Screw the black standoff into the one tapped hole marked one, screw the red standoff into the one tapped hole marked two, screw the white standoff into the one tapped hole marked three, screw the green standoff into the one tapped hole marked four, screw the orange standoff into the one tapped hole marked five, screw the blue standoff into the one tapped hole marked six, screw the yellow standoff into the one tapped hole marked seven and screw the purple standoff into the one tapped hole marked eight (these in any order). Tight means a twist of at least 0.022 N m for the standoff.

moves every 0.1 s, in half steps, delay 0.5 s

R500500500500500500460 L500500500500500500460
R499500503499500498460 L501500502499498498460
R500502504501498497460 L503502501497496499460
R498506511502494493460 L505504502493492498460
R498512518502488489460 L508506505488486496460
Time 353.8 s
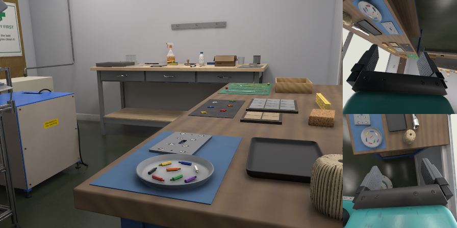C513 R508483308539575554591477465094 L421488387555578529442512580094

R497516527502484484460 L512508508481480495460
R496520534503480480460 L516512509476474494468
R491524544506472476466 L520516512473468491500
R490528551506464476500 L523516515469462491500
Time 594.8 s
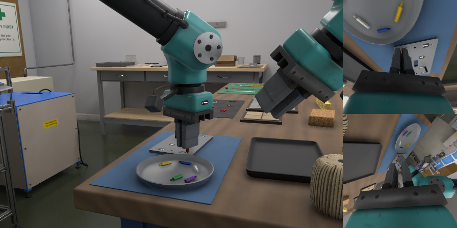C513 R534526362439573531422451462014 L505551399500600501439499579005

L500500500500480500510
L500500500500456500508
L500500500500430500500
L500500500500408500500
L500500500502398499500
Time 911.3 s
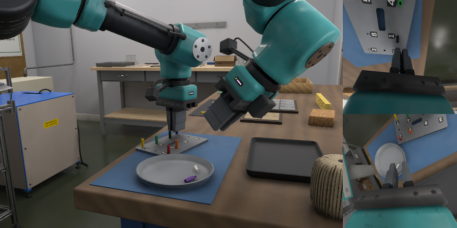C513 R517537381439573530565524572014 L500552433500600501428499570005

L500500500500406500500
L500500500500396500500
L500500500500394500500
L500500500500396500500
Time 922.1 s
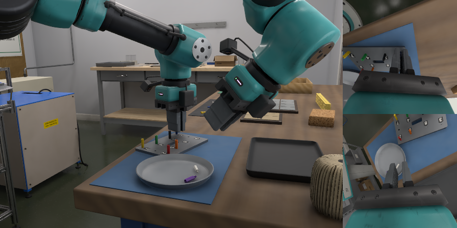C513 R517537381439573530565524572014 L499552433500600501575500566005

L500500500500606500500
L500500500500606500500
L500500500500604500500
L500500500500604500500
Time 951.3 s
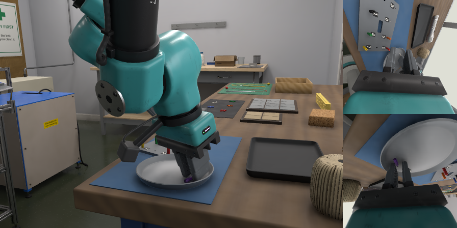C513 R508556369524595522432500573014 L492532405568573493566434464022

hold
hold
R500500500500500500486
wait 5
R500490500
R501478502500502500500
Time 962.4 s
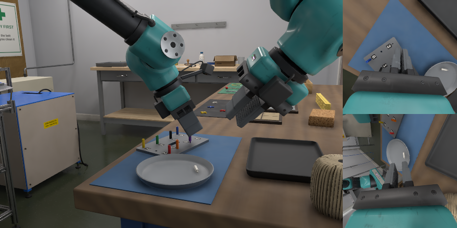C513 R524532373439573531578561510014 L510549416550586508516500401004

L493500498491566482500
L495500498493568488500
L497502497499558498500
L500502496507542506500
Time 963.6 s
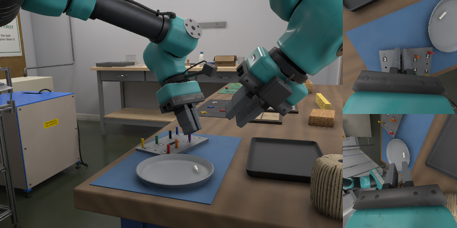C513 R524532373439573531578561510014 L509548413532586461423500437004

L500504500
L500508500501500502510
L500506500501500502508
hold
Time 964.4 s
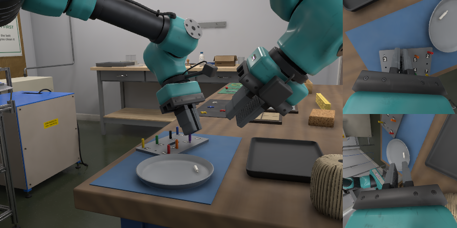C513 R524532373439573531578561510014 L509549413532587461423500436009

L502500506503438503500
L502502506505424507500
L500502506507424512500
L498504507505432518500
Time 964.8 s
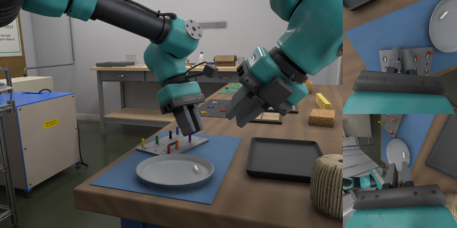C513 R524532373439573531578561510014 L509549413532587462423500436012

L498502505504438522500
L497504503503438525500
L497504503500436523500
L495506504497434525500
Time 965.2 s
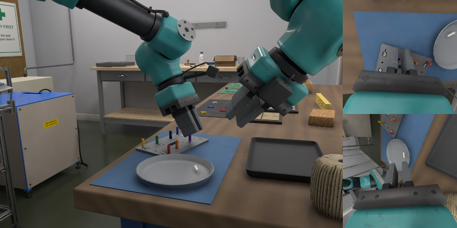C513 R524532373439573531578561510014 L509549414541588475450500414012

L496504501493426526500
L496506500485414529500
L494506500482404526500
L497504497485400517500
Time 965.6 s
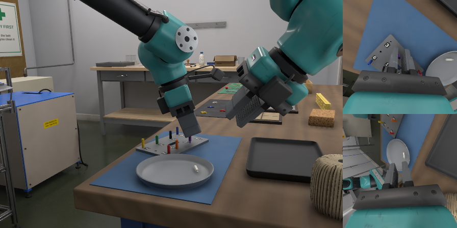C513 R524532373439573531578561510014 L509550415535594499499499400012

L499502496488396509500
L499500498495400504500
L500500500498400501500
L500500500500400500500
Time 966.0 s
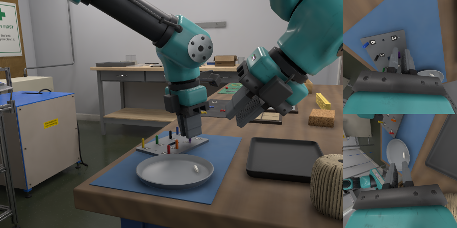C513 R524532373439573531578561510014 L508551416510599507558499419012

L498502501500400500500
L500500500502400499500
L500498500502398499500
L500500500500400500500
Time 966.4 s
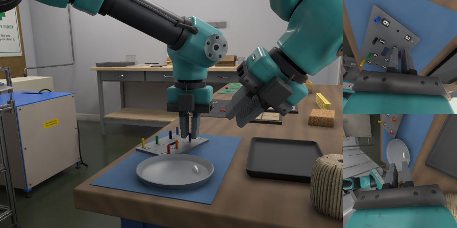C513 R524532373439573531578561510014 L507551415500600501598500482012

L500500500500400500500
L500500500502400499500
L500500500502410499500
L500500500500430500500
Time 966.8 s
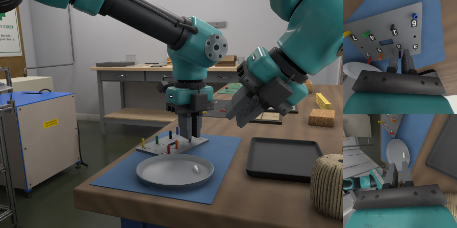C513 R524532373439573531578561510014 L507551416500600500583500556012

L500500500500452500500
L500500500500480500500
hold
L500500500500500500500
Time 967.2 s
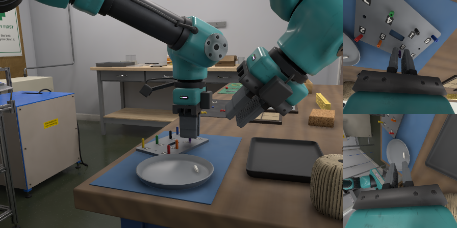C513 R524532373439573531578561510014 L507551415500600501521500598012

hold
hold
hold
L500502500500504500496
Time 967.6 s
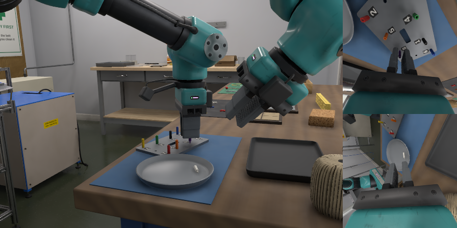C513 R524532373439573531578561510014 L507551415500600500484500599012

L500502500500520500500
L500502500500542500497
L500500500500570500500
L500500500500592500500
L500500500498602501500
L500500500498606501500
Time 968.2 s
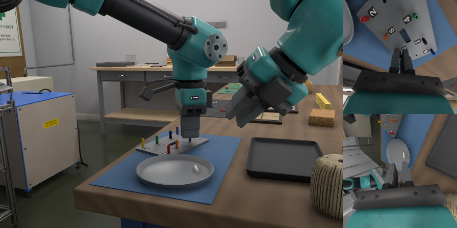C513 R524532373439573531578561510014 L507551415500600500487500599006

L500500500500604500504
L500500500500606500500
L500500500498606501500
L500500500498604501500
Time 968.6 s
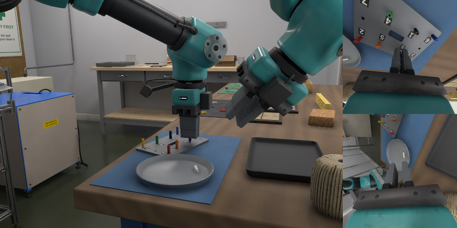C513 R524532373439573531578561510014 L507552415500600501543499590004

L500500500500604500500
L500500500500606500500
L500500500500606500500
L500500500500604500500
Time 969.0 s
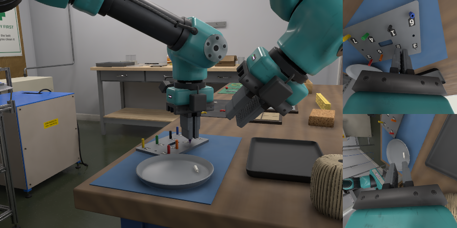C513 R524532373439573531578561510014 L507552415500600501591500541004

L500500500498604501500
L500500500498606501500
L500500500500604500500
L500500500500604500500
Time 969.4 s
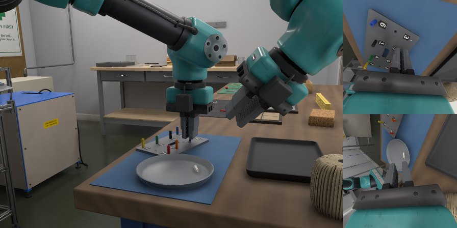C513 R524532373439573531578561510014 L507552415500600500589500455004

L500500500500606500500
L500500500500604500500
L500500500500604500500
L500500500500606500500
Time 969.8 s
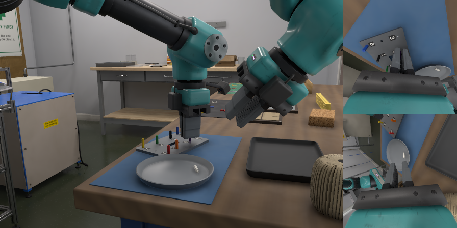C513 R524532373439573531578561510014 L507552415500600500530500405004

L500500500500606500500
L500500500500604500500
L500500500500604500500
L500500500500604500500
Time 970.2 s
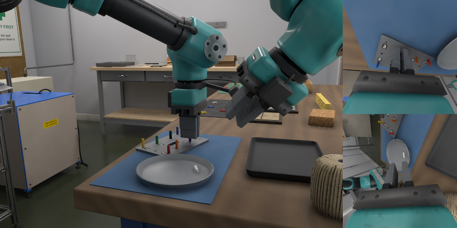C513 R524532373439573531578561510014 L507552415500600500453500412004

L500500500498604501500
L500500500498604501500
L500500500500606500500
L500500500500586500500
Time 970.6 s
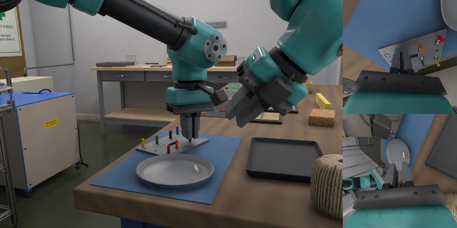C513 R524532373439573531578561510014 L507552415500600500407500463004

L500500500500562500500
L500500500500536500500
hold
L500500500500502500500
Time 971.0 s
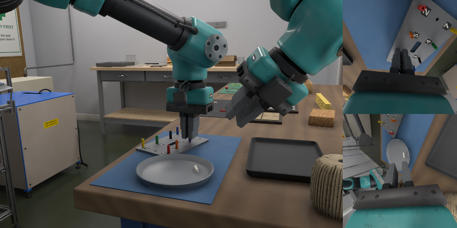C513 R524532373439573531578561510014 L507552415500600500413500550004

hold
L500500500500500500510
L501500502500486500508
L500500500500466500500
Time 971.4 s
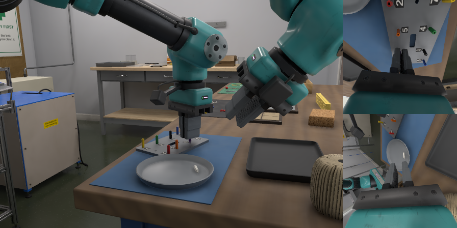C513 R524532373439573531578561510014 L507552415500600500439500579004

L500500500500438500500
L500500500500412500500
L500500500500400500500
L500500500502396499500
L500500500502396499500
